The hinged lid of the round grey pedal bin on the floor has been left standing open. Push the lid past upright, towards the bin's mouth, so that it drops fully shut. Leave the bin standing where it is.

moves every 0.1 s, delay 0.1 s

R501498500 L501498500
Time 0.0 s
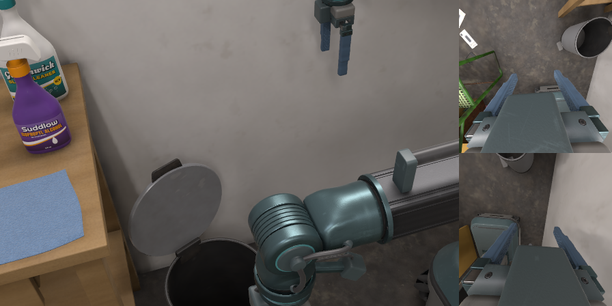C544 R540682498500600500471500596080e564619494 L505682341500600501472499596080e529619349

R493498497499500502500
R480498493498500506500
R466497489498500509500
R455496485497499512500
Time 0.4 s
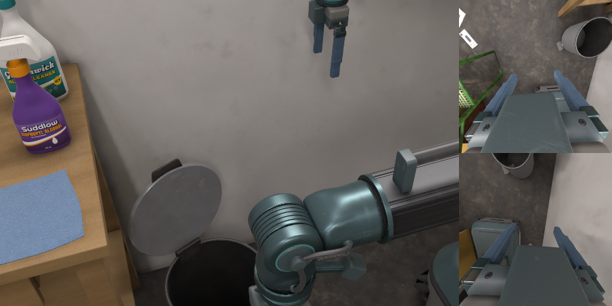C544 R534682496495600498471501596080e562619494 L505682341500600501472499596080e529619349

R450494482496499514500
R449492482495500515500
R449490482495500515500
R449488483496499515500
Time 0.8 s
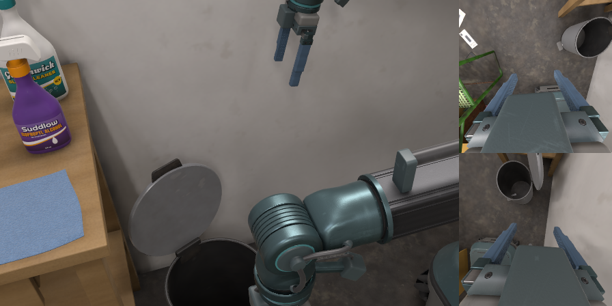C544 R511680488475596491470501595080e553619491 L505682341500600501472499596080e529619349

R450486483496499515500
R451484483496500515500
R452482483496500515500
R453480483495499515500
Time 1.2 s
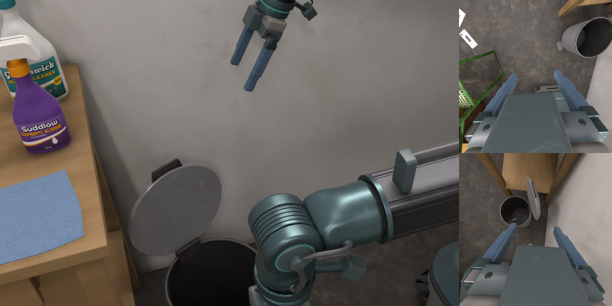C544 R489675479454588485469500595080e544619488 L505682341500600501472499596080e529619349

R454479484495499515500
R455478484496500515500
R456476484496500515500
R457474484496499515500
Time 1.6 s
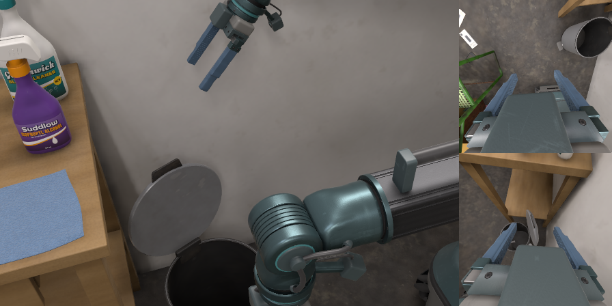C544 R468666472436574479469501595080e534619485 L505682341500600501472499596080e529619349

R458473485496499515500
R460472485496500515500
R466474487496500513500
R475478490497499510500
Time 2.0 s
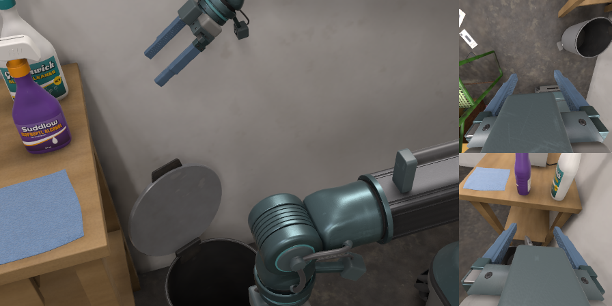C544 R450656464422557474468500595080e524619481 L505682341500600501472499596080e529619349

R485485494498499507500
R495492498499500503500
hold
hold
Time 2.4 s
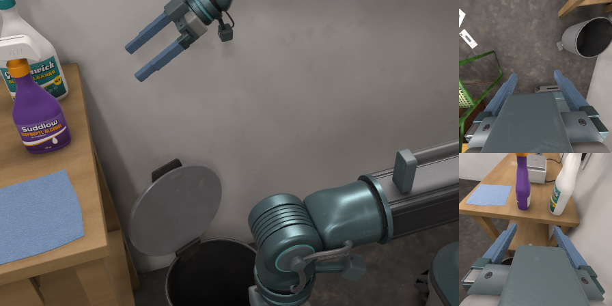C544 R444651462418550472467500595080e520619480 L505682341500600501472499596080e529619349

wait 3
R502497499
hold
hold
R501498500500500500500
hold
hold
R501500500 L501500500
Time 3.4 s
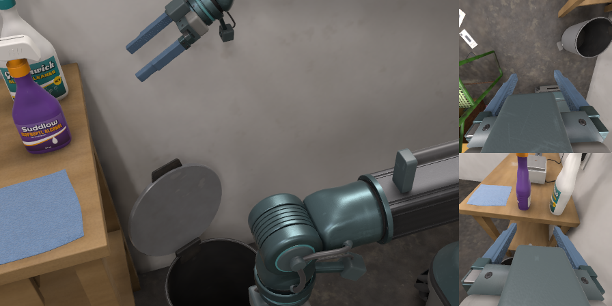C544 R444651462418550472467500595080e520619480 L505682341500600501472499596080e529619349

R501504500e499506500 L501504500e499506500
R500509500e499511500 L500509500e499511500
R500513500e499515500 L500513500e499515500
R501516500e500518500 L501517500e500518500
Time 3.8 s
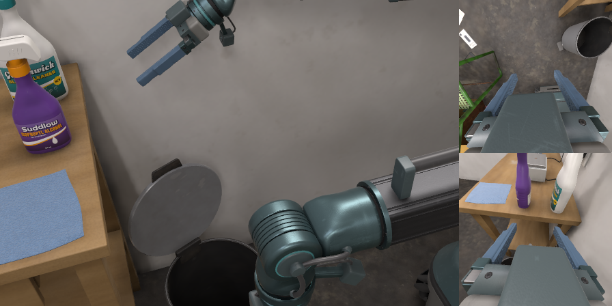C544 R444655462418550472467500595080e520622480 L505686341500600501472499596080e529622349

R501520500e499520500 L501520500e500520500
R501524500e498522500 L501524500e500522500
R501525500e497521500 L501526500e500521500
R501524500e498521500 L501526500e500521500
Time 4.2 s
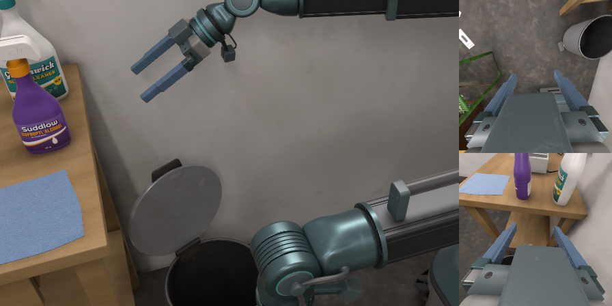C544 R444665462419551472467500595080e520631480 L505695341500600501472499596080e529631349

R501523500e498521500 L500526500e499521500
R501522500e499521500 L500526500e499521500
R501523500e499521500 L501527500e500521500
R501522500e499521500 L501527500e500521500
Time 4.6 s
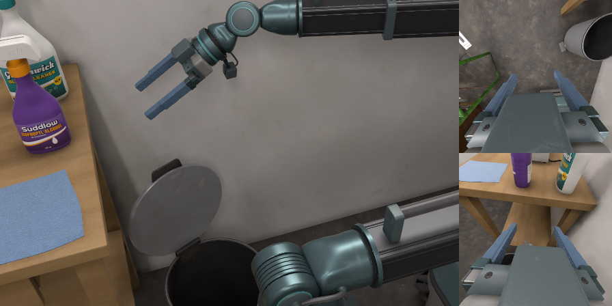C544 R444675462419551472467500595080e520641480 L505705341500600501472499596080e529641349

R501522500e499521500 L501526500e500521500
R501522500e499521500 L501527500e500521500
R500522500e499521500 L501526500e500521500
R500522500e499521500 L500526500e499521500
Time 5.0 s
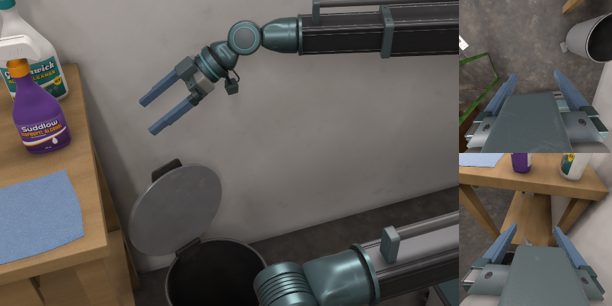C544 R444685462419551472467500595080e520651480 L505715341500600501472499596080e529651349

R501522500e499521500 L500526500e499521500
R501522500e500521500 L501526500e500521500
R501522500e499521500 L501526500e500521500
R501522500e499521500 L501527500e500521499
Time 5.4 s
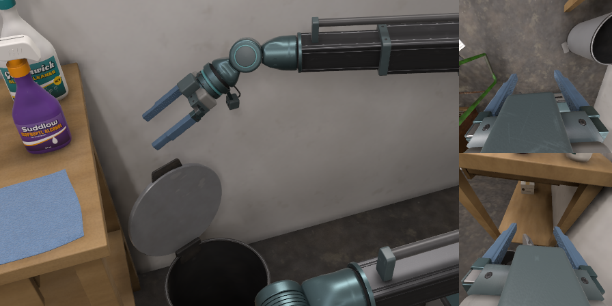C544 R444695462419551472467500595080e520661480 L505725341500600501472499596080e529661349

R501522500e499521500 L500526500e499521500
R501522500e499521500 L500526500e499521500
R500521500e499521500 L501525500e500521500
R500522500e499521500 L501526500e500521500
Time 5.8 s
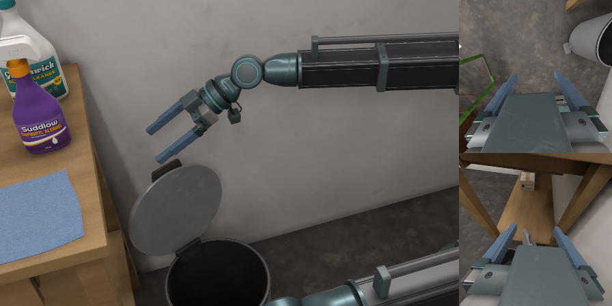C544 R444705462419551472467500595080e520671480 L505735341500600501472499596080e529671349

R501523500e499521500 L500526500e500521499
R501522500e499521500 L500526500e499521499
R501520500e500521500 L501525500e500521500
R501518500e501521500 L501522500e500521500
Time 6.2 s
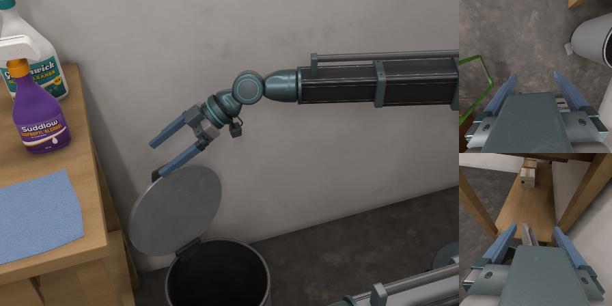C544 R444715462419551472467500595080e520681480 L505745341500600501472499596080e529681349

R501514500e501519501 L501517500e500519500
R500509500e500512500 L500510500e500512500
R500503500e499506500 L500503500e499506499
hold
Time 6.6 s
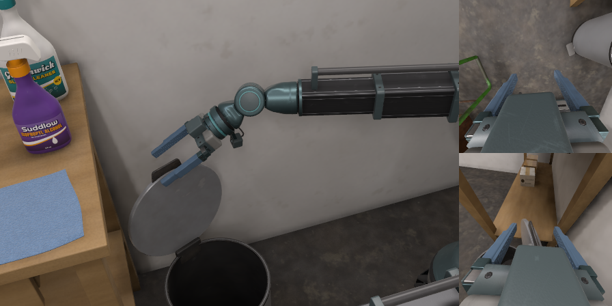C544 R444721462418550472467500595080e520689480 L505752341500600501472499596080e529689349

L501498500
hold
R501498500
hold
R501500499500500499500
R502504498501500497500
R504507495502500496500
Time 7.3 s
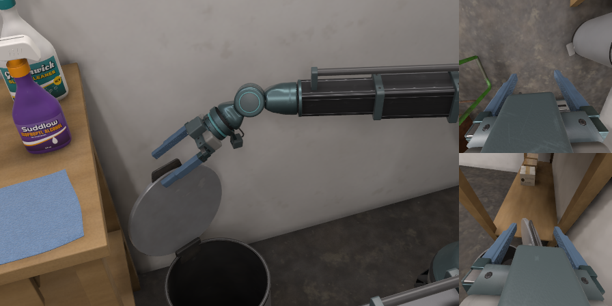C544 R444722462419551472467500595080e520689480 L505752341500600501472499596080e529689349

R508507490502500496500
R511505486501500496500
R513502485
R514499482
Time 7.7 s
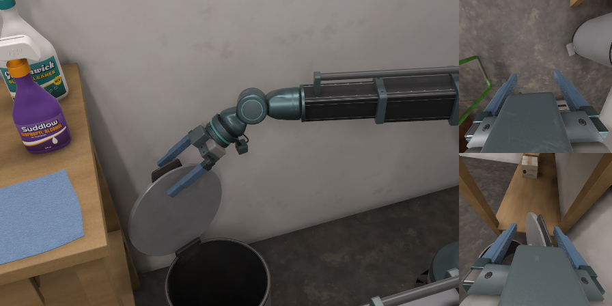C544 R448725457422556473467500595080e521689476 L505752341500600501472499596080e529689349

R517498477
R519498474
R520499473
R520500473500500499500
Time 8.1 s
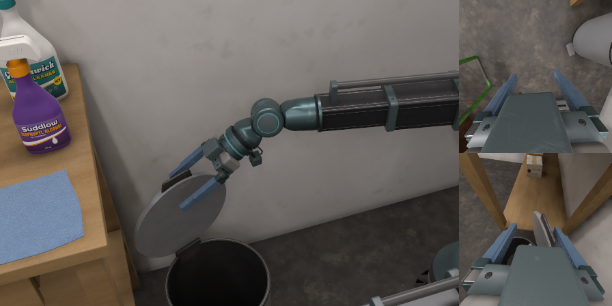C544 R456725447422557473468500595080e528689468 L505752341500600501472499596080e529689349

R520501473
R520502473500500498500
R520502474500500498500
R520502474501499498500
